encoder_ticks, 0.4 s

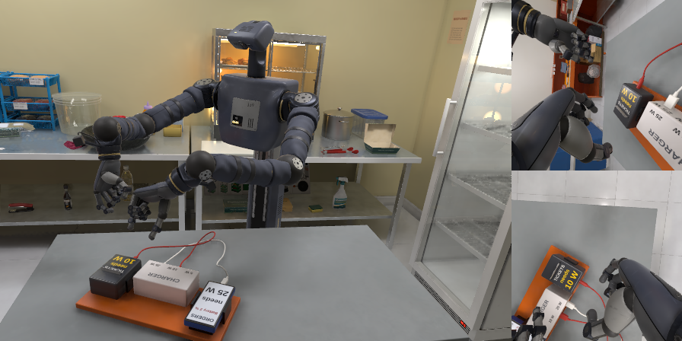R joints 70 13 -53 57 62 -87 115, 694 -40 193, 5 79 -62, 25 -61 -76, 32, tips 16 14 109, 16 79 109, 6 44 74, -10 40 65, -21 38 58. L joints 63 18 -42 58 71 -62 -82, 745 103 193, 58 0 -82, 0 100 0, 38, tips 15 -10 124, 15 -83 125, 6 -43 74, -10 -40 66, -22 -39 60. Torso joints 771. Base. Camera 1288 721 666, -82 -46 -35, -51 86 6
2849,2193,1450,2692,2752,1061,3357,32,16,14,109,16,79,109,6,44,74,-10,40,65,-21,38,58,2769,2248,1575,2711,2852,1338,1120,38,15,-10,124,15,-83,125,6,-43,74,-10,-40,66,-22,-39,60,771,0,0,2048

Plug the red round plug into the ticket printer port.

2866,2198,1431,2690,2772,1056,3352,32,16,14,109,15,79,110,6,43,73,-10,40,66,-21,39,59,2773,2254,1572,2715,2858,1334,1124,38,15,-10,124,15,-83,125,6,-44,74,-10,-40,65,-21,-39,60,771,0,0,2048
